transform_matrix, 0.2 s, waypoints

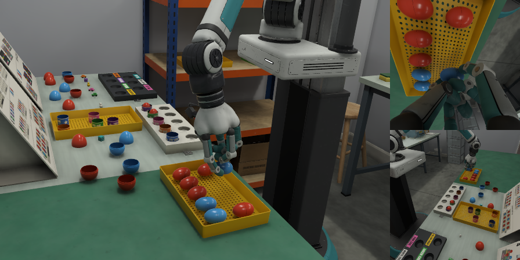R 448 474 82, -23 15 -96, -76 59 27, 20, tips 0 29 98, 22 -6 148, 5 -12 115, -6 -11 115, -23 -7 149. Camera 815 1249 527, -32 -86 -39, -94 33 5
matrix: -0.612 -0.758 -0.226 0.448 -0.791 0.593 0.153 0.474 0.018 0.272 -0.962 0.082; gripper: 0.020; thumb: 0.000 0.029 0.098; index: 0.022 -0.006 0.148; middle: 0.005 -0.012 0.115; ring: -0.006 -0.011 0.115; little: -0.023 -0.007 0.149

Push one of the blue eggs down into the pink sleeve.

matrix: -0.628 -0.764 -0.150 0.455 -0.777 0.625 0.069 0.420 0.041 0.160 -0.986 0.086; gripper: 0.022; thumb: 0.000 0.028 0.100; index: 0.004 -0.007 0.140; middle: -0.008 -0.013 0.102; ring: 0.008 -0.013 0.103; little: -0.004 -0.005 0.140
